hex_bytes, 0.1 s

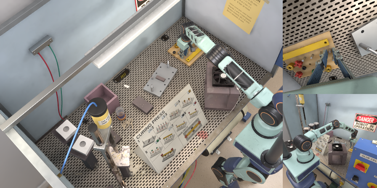R 116 1696 1285, -6 99 9, -76 1 -65, 20. Base. Camera 1746, -8 86 51, 100 9 0

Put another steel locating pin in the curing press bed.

7FD802809800800800D9E800800800
